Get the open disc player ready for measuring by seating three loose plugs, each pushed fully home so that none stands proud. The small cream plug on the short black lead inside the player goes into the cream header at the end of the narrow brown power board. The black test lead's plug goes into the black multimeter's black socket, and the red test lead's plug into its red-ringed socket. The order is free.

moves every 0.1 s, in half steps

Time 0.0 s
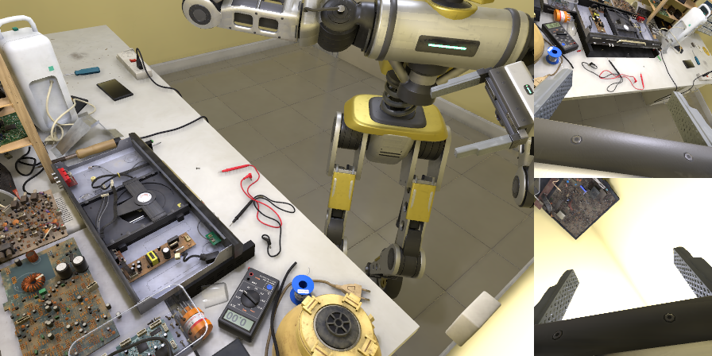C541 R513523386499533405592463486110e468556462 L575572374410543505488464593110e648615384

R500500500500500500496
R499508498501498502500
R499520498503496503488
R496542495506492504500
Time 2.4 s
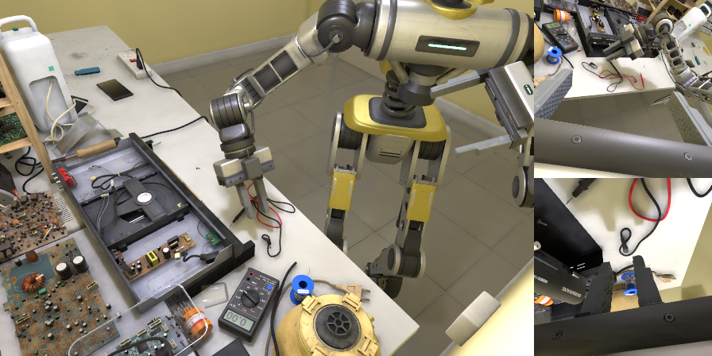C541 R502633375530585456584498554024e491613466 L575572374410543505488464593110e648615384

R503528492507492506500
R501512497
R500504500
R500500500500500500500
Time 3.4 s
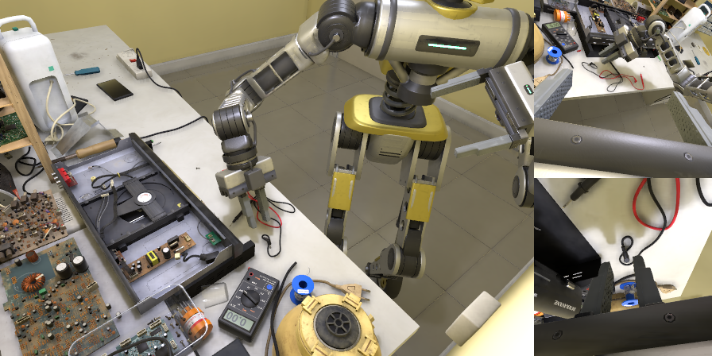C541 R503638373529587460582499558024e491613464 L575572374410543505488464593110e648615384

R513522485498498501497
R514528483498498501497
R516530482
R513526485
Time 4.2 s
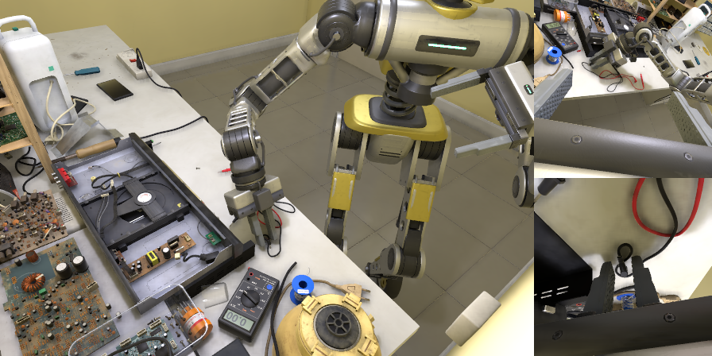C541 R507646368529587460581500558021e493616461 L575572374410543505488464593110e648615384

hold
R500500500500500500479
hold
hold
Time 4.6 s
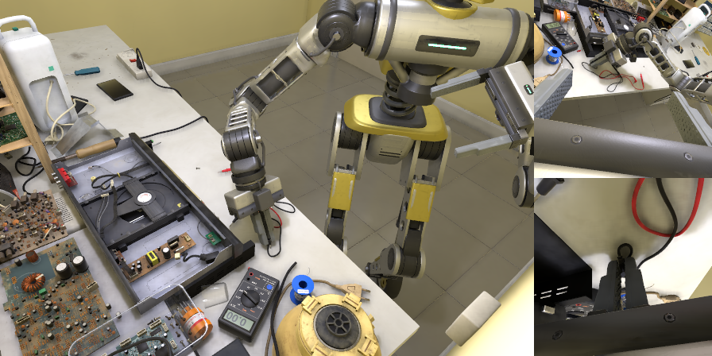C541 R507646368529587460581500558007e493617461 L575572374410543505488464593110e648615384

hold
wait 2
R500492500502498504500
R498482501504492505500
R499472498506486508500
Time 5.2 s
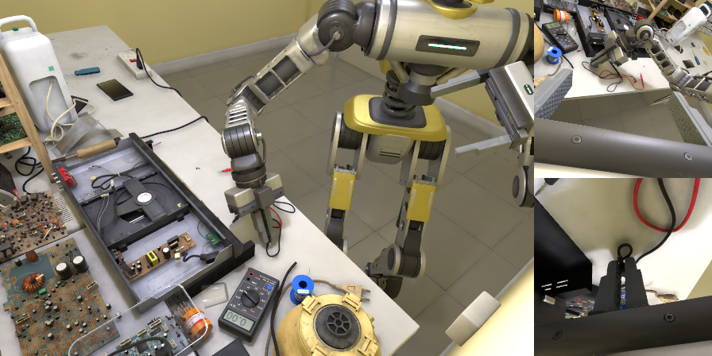C541 R507644368529588462579501561007e492615459 L575572374410543505488464593110e648615384

R500464491509480511500
R497456473513474514500e473476427
R491454454515468520500e478470398
R482464434517462523500e489464378
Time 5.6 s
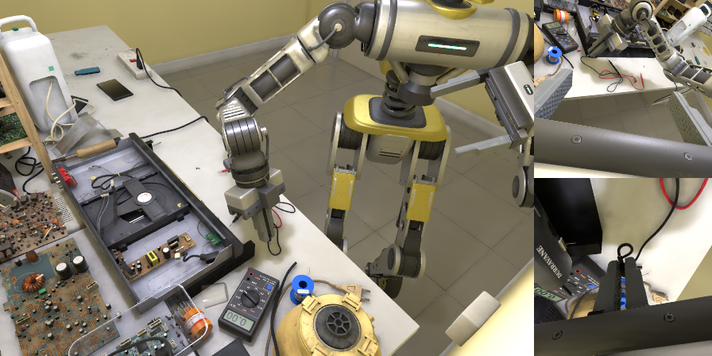C541 R506635361523595477564503577007e486610444 L575572374410543505488464593110e648615384

R472474421517460523500
R466488421517460523500e502448388
R464500433514464522500e505448411
R469510454511472519500
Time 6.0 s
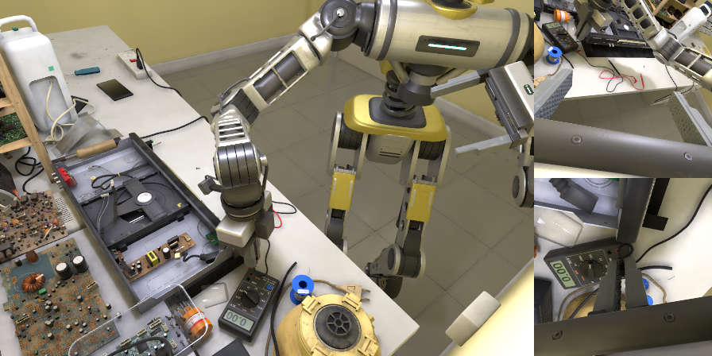C541 R499633346511599495540501592007e487600420 L575572374410543505488464593110e648615384

R480516474506478515500
R491516489504486509500
R498514496502492506500
R499508498501496502500
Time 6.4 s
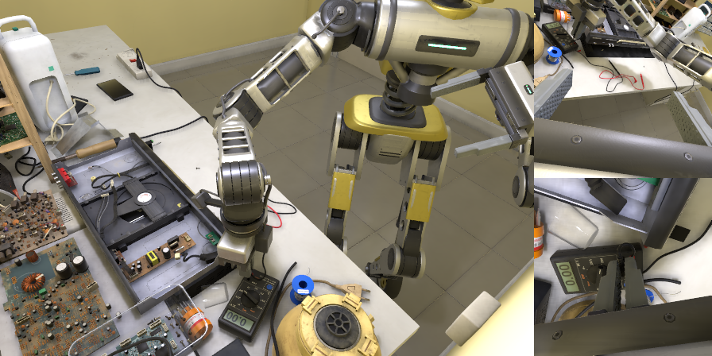C541 R497637344505600499530500595007e489597415 L575572374410543505488464593110e648615384

hold
hold
hold
hold
R498504501
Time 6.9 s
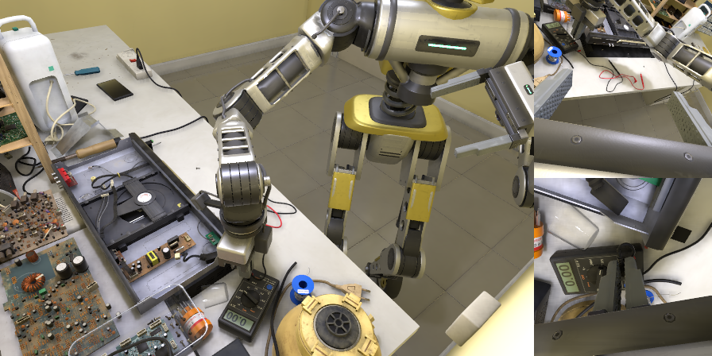C541 R497637344505600499530500595007e489597415 L575572374410543505488464593110e648615384

R498506501501502502500
R498508501
R500510500
R500512500
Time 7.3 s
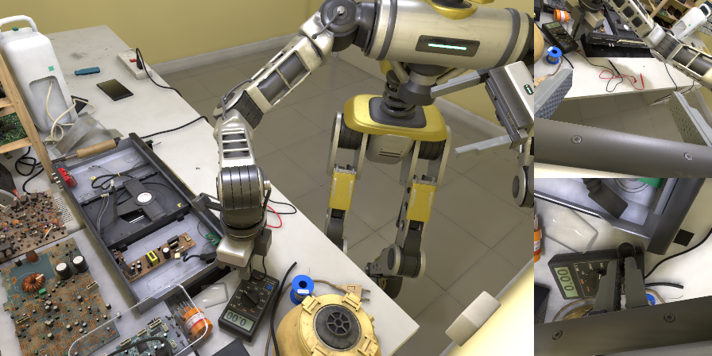C541 R496639344504600499531500595007e489598415 L575572374410543505488464593110e648615384

R500510500
R500508500
hold
hold
hold
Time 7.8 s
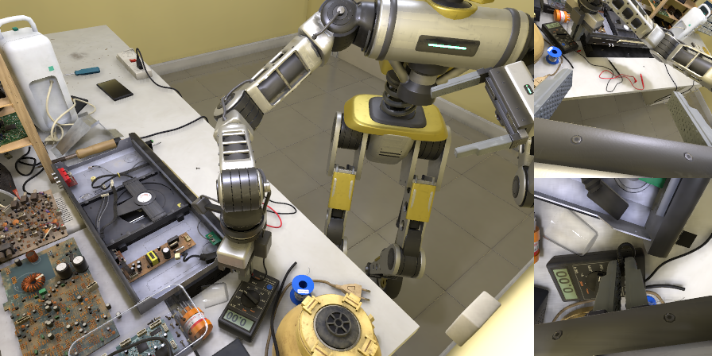C541 R496640344504600499531500595007e489598415 L575572375410543505488464593110e648615384

R500510500
R500516500
R500522500
R501528502
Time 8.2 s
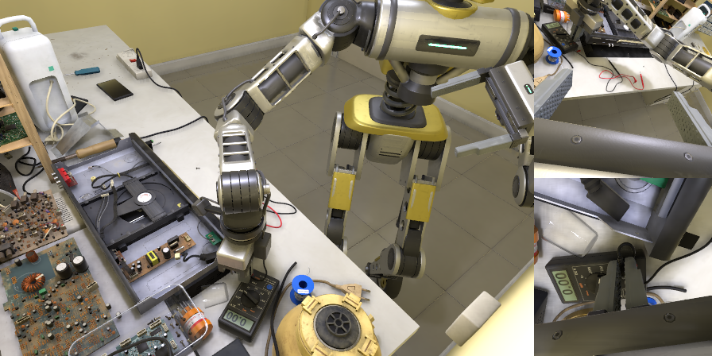C541 R496641344505600499531500595007e489598415 L576572375410543505488464593110e648615384

R501532502
R501528502
R501530502
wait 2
R501526502
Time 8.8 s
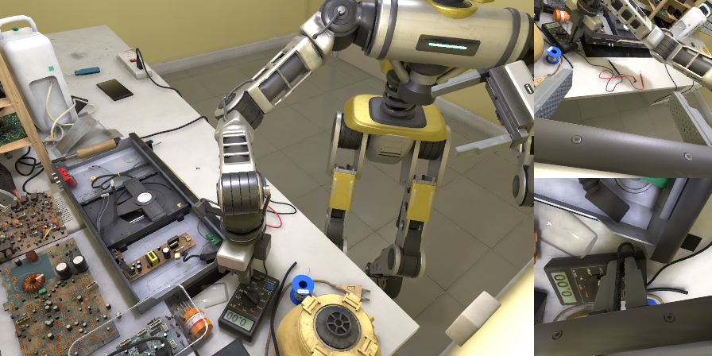C541 R496642344505600498531501595007e489599416 L576572375410543505488464593110e648615384

R501520502
R500512500
R500504500500500500500
R500500500
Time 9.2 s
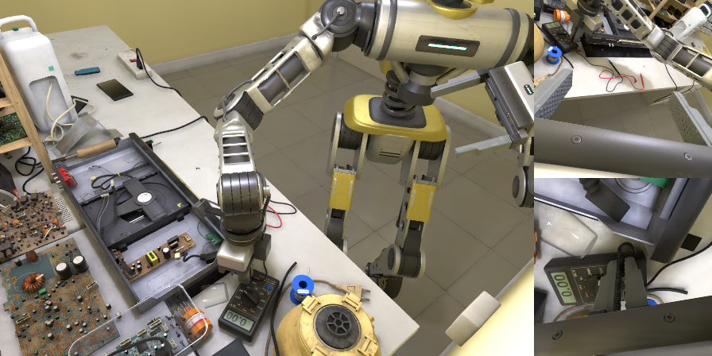C541 R496642344505600498531500595007e489599416 L575572374410543505488464593110e648615384

R500496500
hold
R500496500
hold
hold
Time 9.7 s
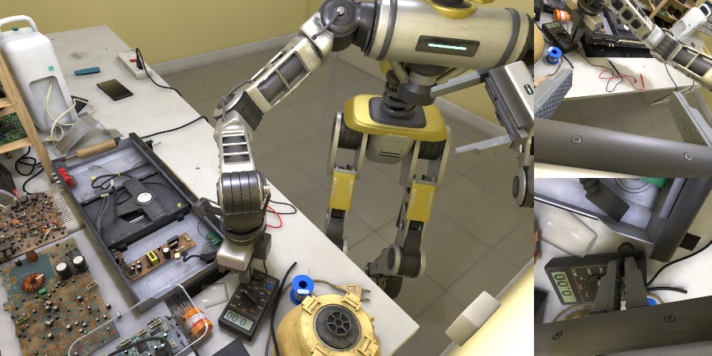C541 R496641344504600498531500595007e489599416 L575572374410543505488464593110e648615384

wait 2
R500500500
R500502500
hold
R500502500
R500502500500500500510
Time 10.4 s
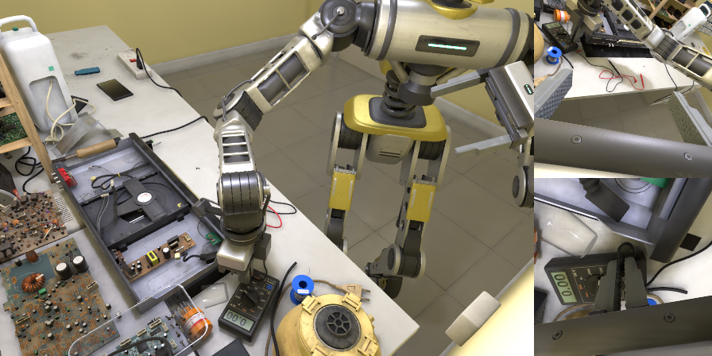C541 R496641344504600498531500595007e489599416 L575572374410543505488464593110e648615384

R500502500500500500507
R500500500
R500494500
R500484500
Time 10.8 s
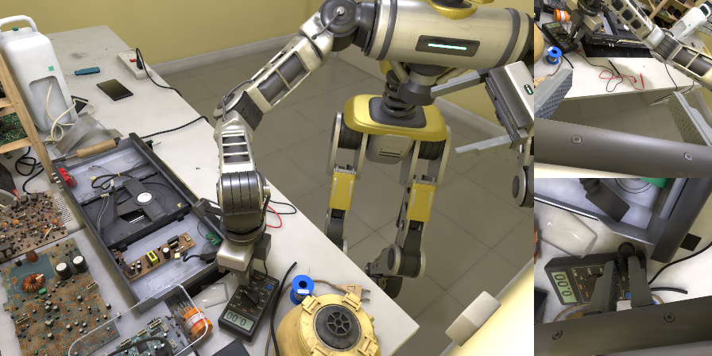C541 R496641344504600498531500595014e489598416 L575572374410543505488464593110e648615384

R498468501
R498454501
R499448503
R501448506500498500500e483474501
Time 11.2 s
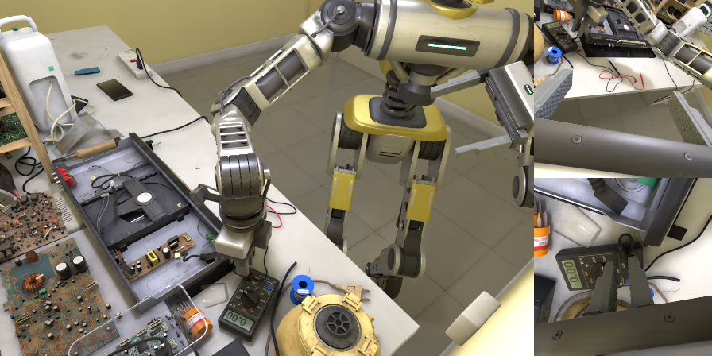C541 R496632344504600498531501595014e487595415 L575572374410543505488464593110e648615384

R501454523499490498500e469466518
R505464546498484494504e455462541
R510478572497476493500e445460570
R514490592498468490500e447464588
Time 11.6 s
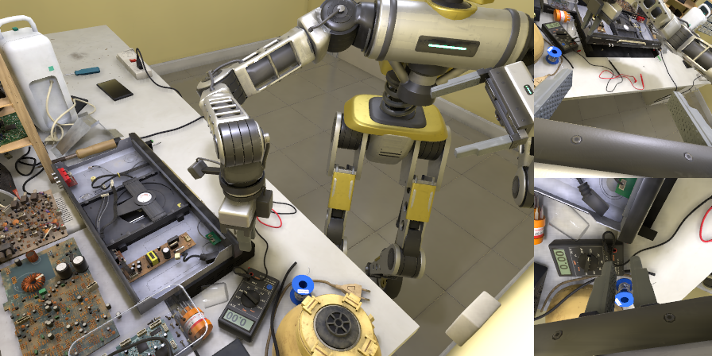C541 R497624353507600497520502598018e478587424 L575572374410543505488464593110e648615384

R513498601497466488500e457472597
R513500601497466488505e462462599
R512502604497464488500
R509502607497462488500
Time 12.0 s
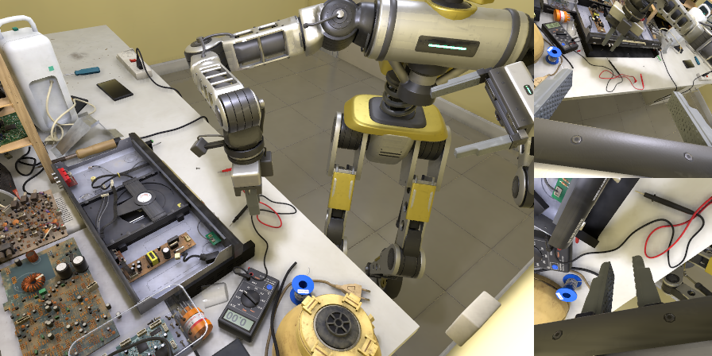C541 R500624375516599497495503600023e470578445 L575572374410543505488464593110e648615384

R503506608497464488500
R493510605495464489500
R478516601496466491500
R466522598498468490500
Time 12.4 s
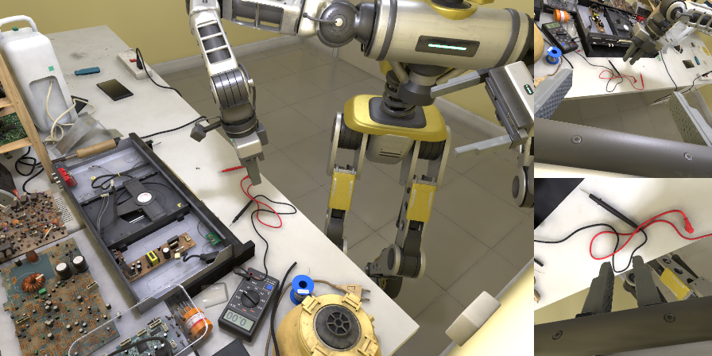C541 R498626398523597500469508595023e469549464 L575572374410543505488464593110e648615384

R464526592498468490500
R466528582496468491500
R479528562497472493500
R489528540498478494500
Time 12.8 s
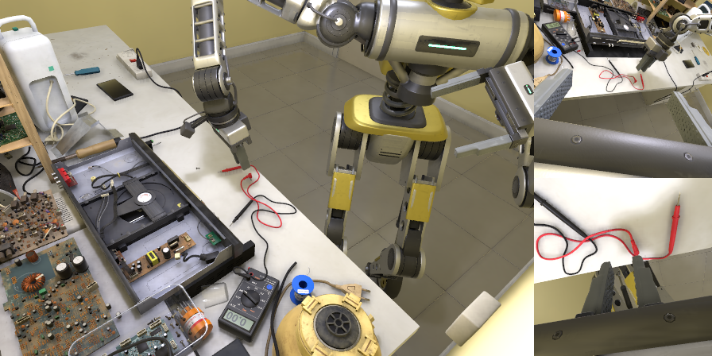C541 R492632415530595503450513586023e474536471 L575572375410543505488464593110e648615384

R498524520498484496500
R501516508501490497500
R503508503502494499500
hold
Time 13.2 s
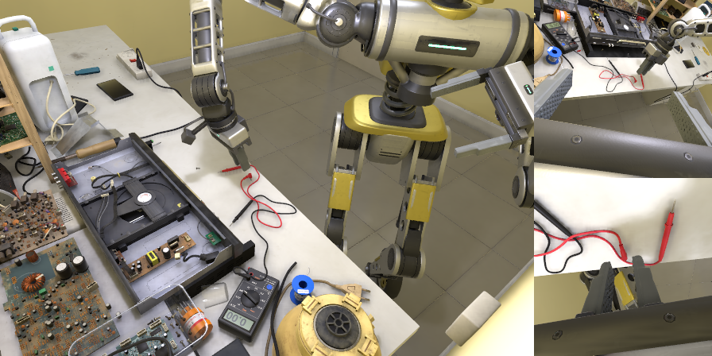C541 R492636418532595506443514581023e473538471 L575572374410543505488464593110e648615384

R500500500
hold
R500502500
R503506501
R505514502
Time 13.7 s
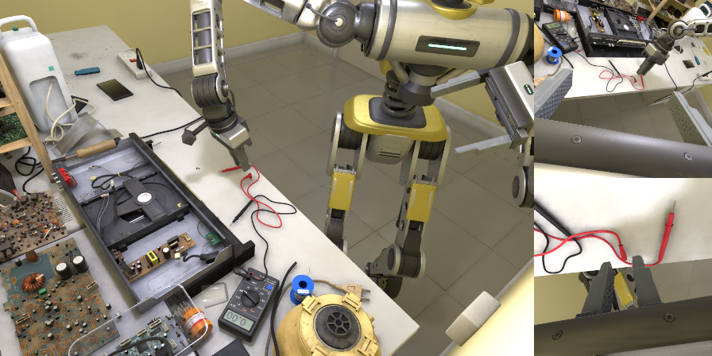C541 R492637418531595506443514581023e473538470 L575572374410543505488464593110e648615384

R510524502497500499500
R512532503
R512534503
R512530502
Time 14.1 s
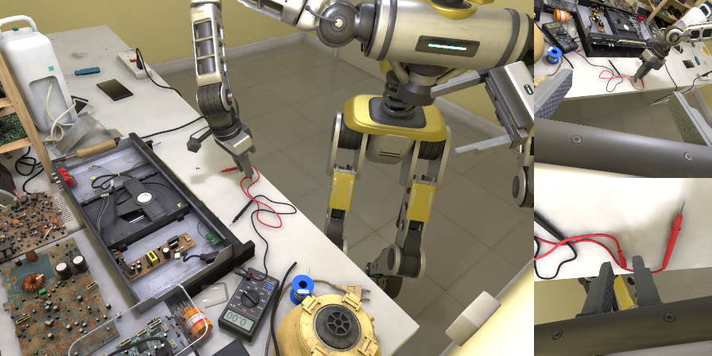C541 R494643419532595505443515581023e472541469 L575572374410543505488464593110e648615384

R507520501
R503510501
hold
R500502500
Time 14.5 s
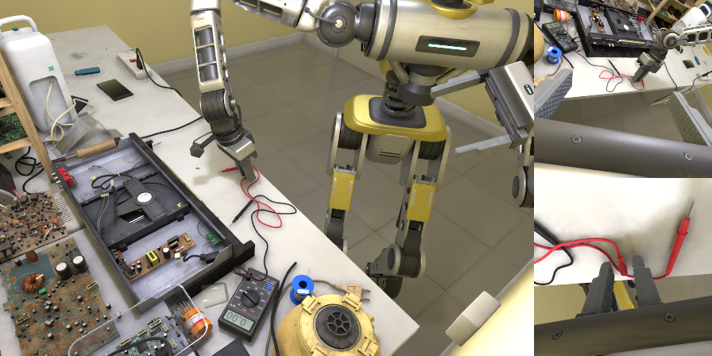C541 R495646419532595505443515581023e471543468 L575572374410543505488464593110e648615384

R500500500500500500477
R500500500
hold
hold
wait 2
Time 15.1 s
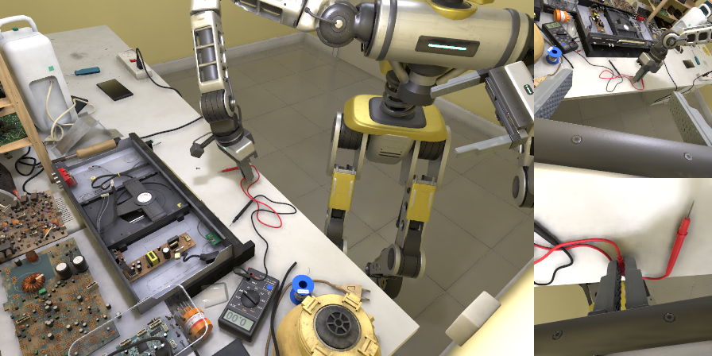C541 R495646419532595505443515581007e471543468 L575572374410543505488464593110e648615384

R500494500500502500500
R500484500500506500500
R501468497502512499500
R502456495503520501500
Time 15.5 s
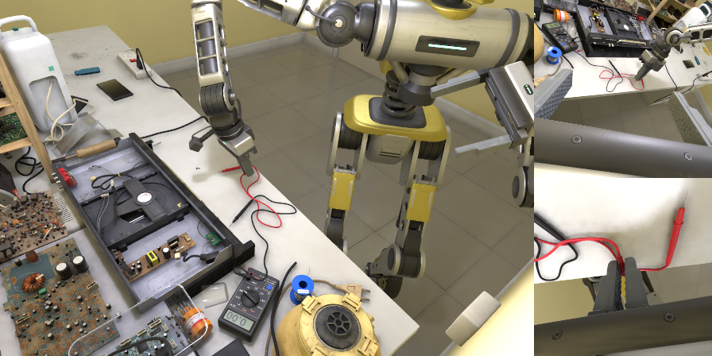C541 R495641419532595503448515584007e472540469 L575572374410543505488464593110e648615384

R505454487503528501500
R510458478504534500500
R516470462506544498500
R523482447506552498500
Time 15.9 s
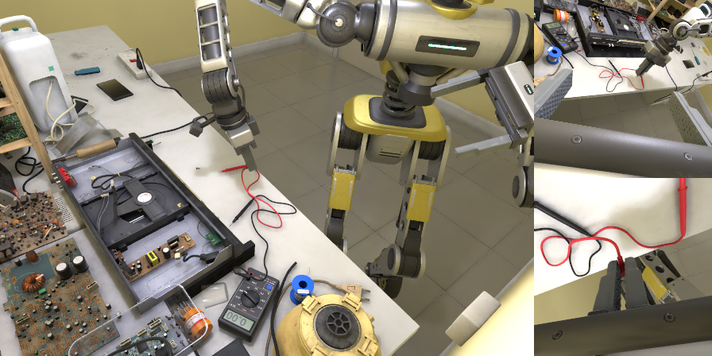C541 R498633413532595497475511596007e474536470 L575572374410543505488464593110e648615384

R526490439506554499500
R526492439507554501500e484536483
R527494436504556500500
R527494432504558500500
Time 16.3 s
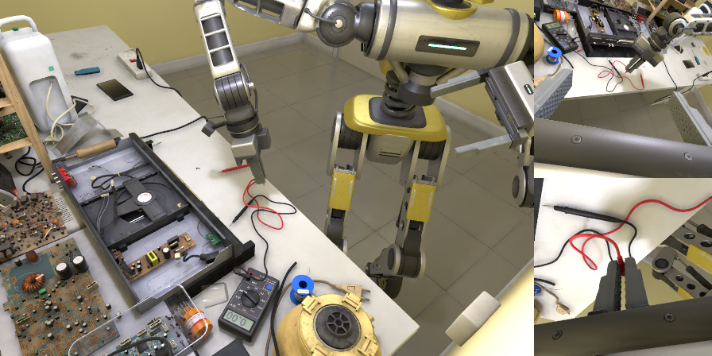C541 R504631399529595489515507599007e471543466 L575572375410543505488464593110e648615384

R526494434506558499500
R525494437506556499500
R523494438506558499500
R518496436506560499500
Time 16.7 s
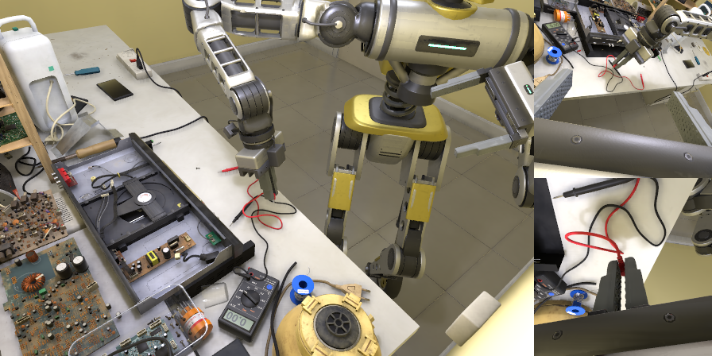C541 R509630387524596483550503587007e468560460 L575572374410543505488464593110e648615384

R511496439507558501500
R501498443507554501500
R491500445504554500500
R486502447504554500500
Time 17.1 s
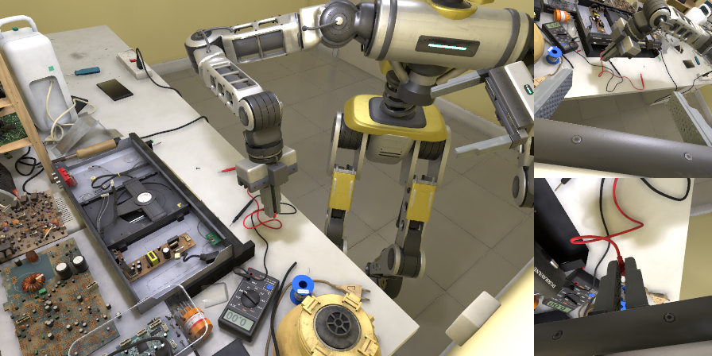C541 R508630372515597479584499555007e469579450 L575572374410543505488464593110e648615384

R481502447507556501500
R480504443507558501500
R481504445506556499500
R481502447504554500500
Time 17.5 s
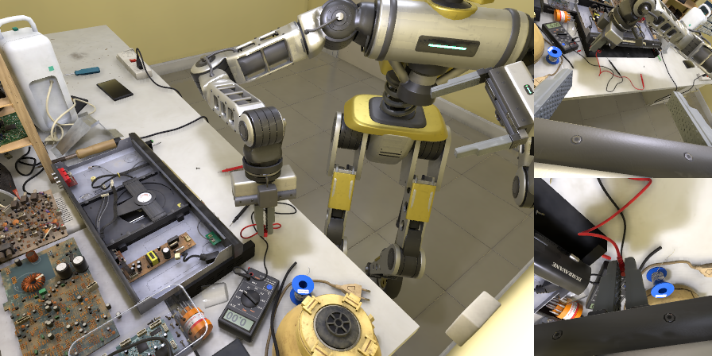C541 R504630360506598480599497515007e474588439 L575572374410543505488464593110e648615384

R480502448505556502500
R480504448507558501500
R482508453506554499500
R486512463504546500500
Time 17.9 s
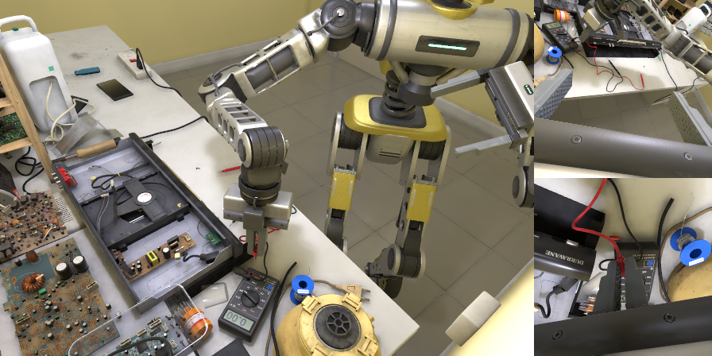C541 R500632350498599484597498474007e480593427 L575572374410543505488464593110e648615384

R491518475503536501500
R495520485503528501500
R498518494503518501500
R497512499500510500500
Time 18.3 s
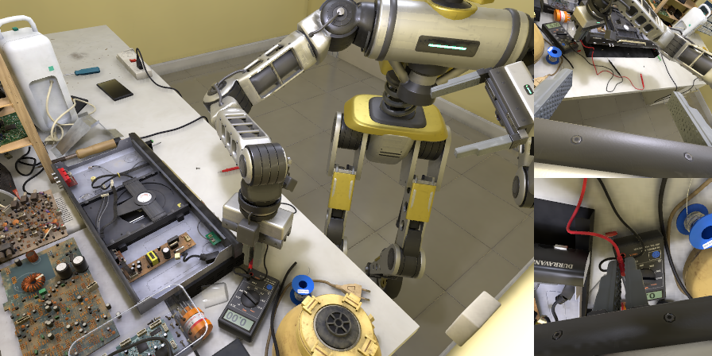C541 R499635347495599487590499457007e483595422 L575572374410543505488464593110e648615384

R500506500500504500500
R500502500
hold
hold
R501504502
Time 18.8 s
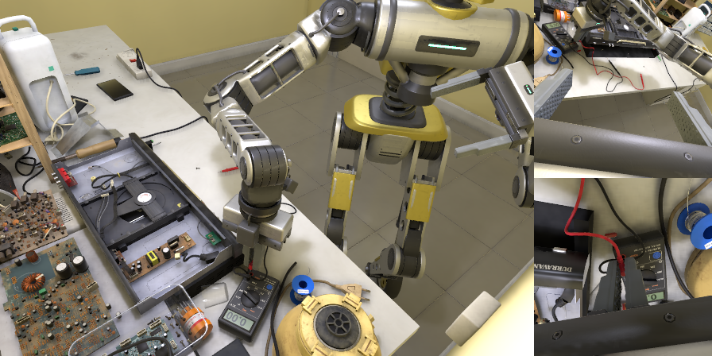C541 R499636347495599487590499456007e483596422 L575572374410543505488464593110e648615384

R503510501502502499500
R502512499
R500510500
R500508500
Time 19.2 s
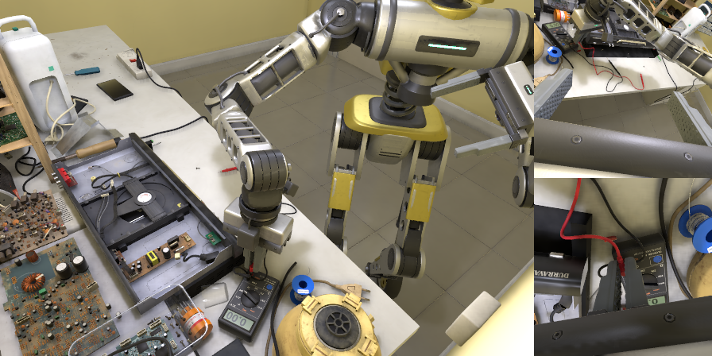C541 R500638347495599488589499455007e483596422 L575572374410543505488464593110e648615384

R500506500
R499504498
R497500497
R497500497
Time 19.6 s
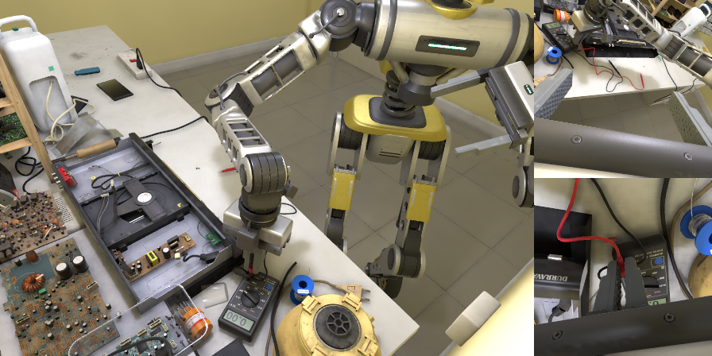C541 R499639347495599488589499455007e484597422 L575572374410543505488464593110e648615384

hold
R501500502
R503498503
hold
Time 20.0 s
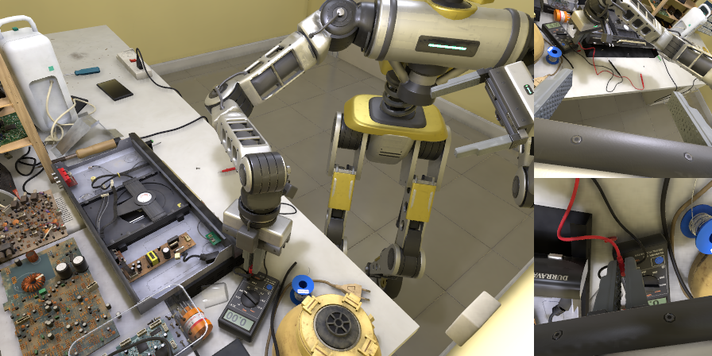C541 R499639347495599488589499455007e483597422 L575572374410543505488464593110e648615384

R501502502
R500506500
R500508500
R500508500
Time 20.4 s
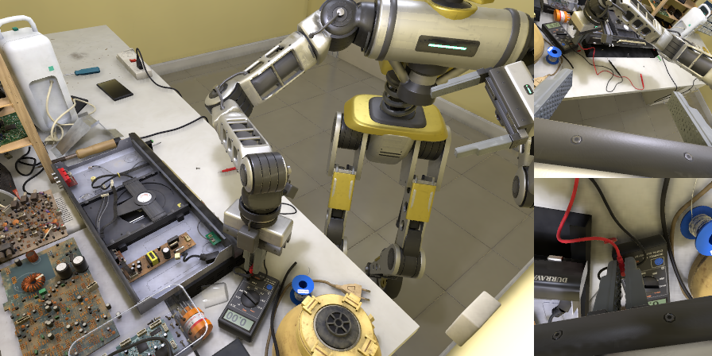C541 R499639347495599487589499455007e483597423 L575572375410543505488464593110e648615384

R500506500500500500500
hold
hold
R500512500
R500518500
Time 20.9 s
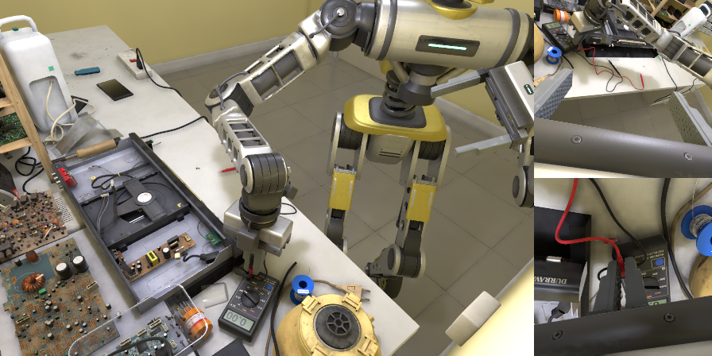C541 R499640347495599487589499455007e483597423 L575572375410543505488464593110e648615384

R501524502
R501530502
R500534500
R500538500
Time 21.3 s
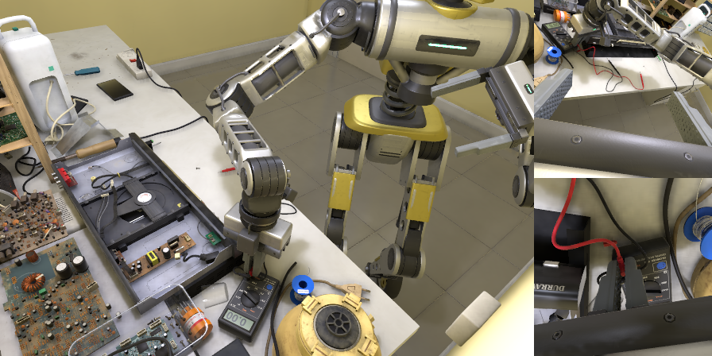C541 R499641347494599486589499455007e484597423 L576572375410543505488464593110e648615384

hold
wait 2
R500526500
R500522500502500499500
R500514500
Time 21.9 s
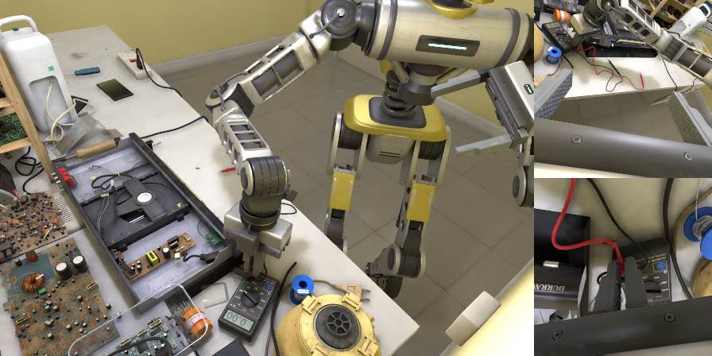C541 R499641347494599486589499455007e484598423 L576572375410543505488464593110e648615384

R500504500500500500500
R500500500
R500496500
hold
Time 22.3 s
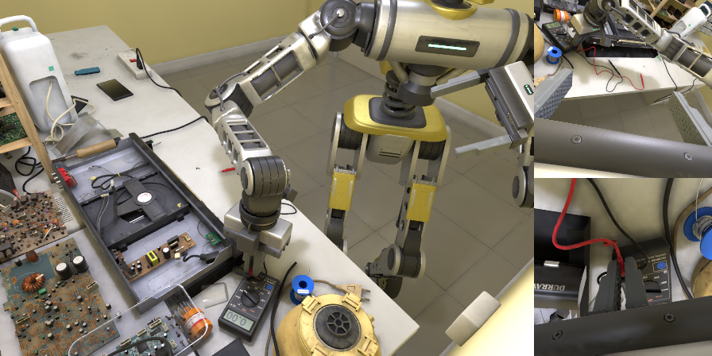C541 R499641347494599486589499455007e483597424 L575572374410543505488464593110e648615384

R500496500
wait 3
R500500500
R500502500
hold
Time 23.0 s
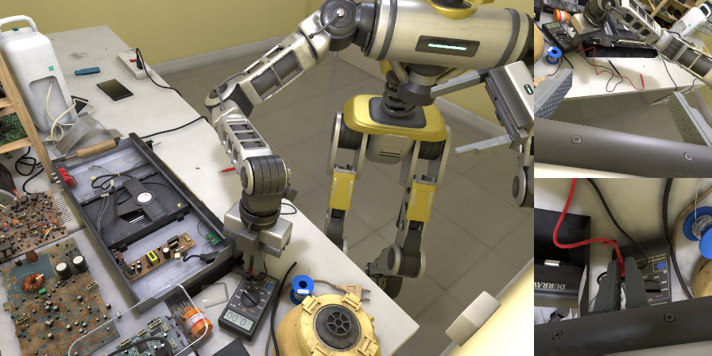C541 R499641347494599486589499455007e483597424 L575572374410543505488464593110e648615384

R500502500
R500502500500500500510
R500502500500500500507
hold
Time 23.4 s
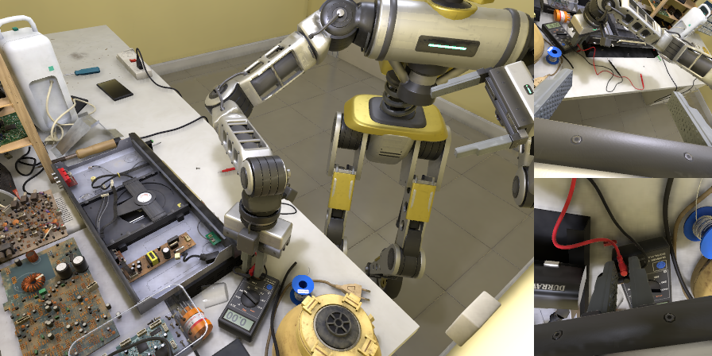C541 R499641347494599486589499455014e483597424 L575572374410543505488464593110e648615384

hold
R500500500
R500494500
R501484502
R501468502
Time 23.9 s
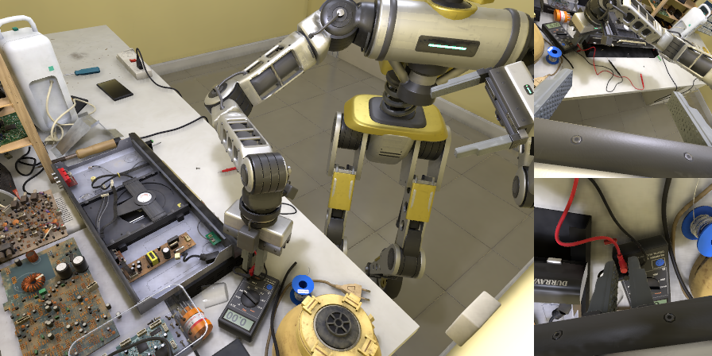C541 R499639347494599486589499455014e483597424 L575572374410543505488464593110e648615384

R501456502
R497450503501496502500
R493450505502490504500
R487456506503480507500
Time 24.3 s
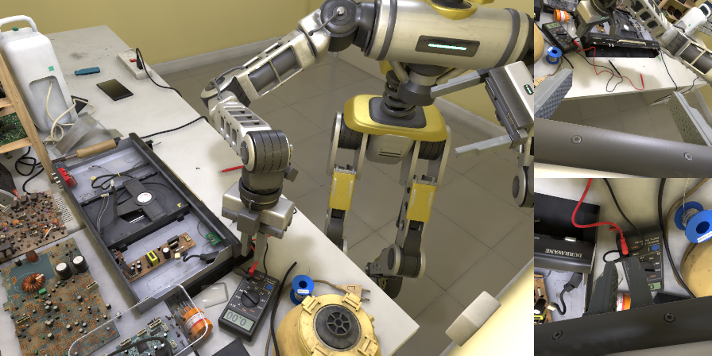C541 R498628348493599486592501460014e482593422 L575572374410543505488464593110e648615384

R479466507505470511503
R470476506505460517500
R462482508507450521500
R458484509507446521500
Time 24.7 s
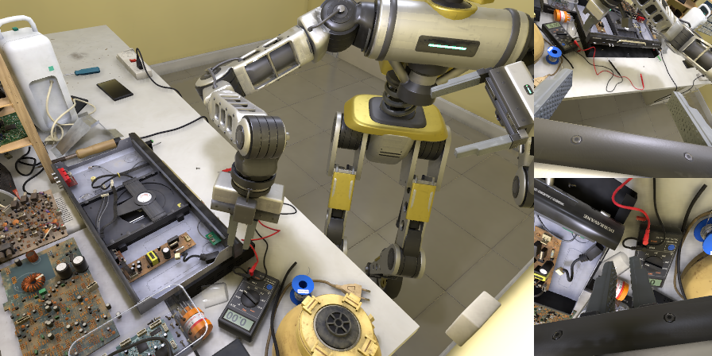C541 R491623350484598487599515491017e479588423 L575572374410543505488464593110e648615384

R457482508507446521504
R459482507508446523500
R459484507508444523500
R459490505508444523500
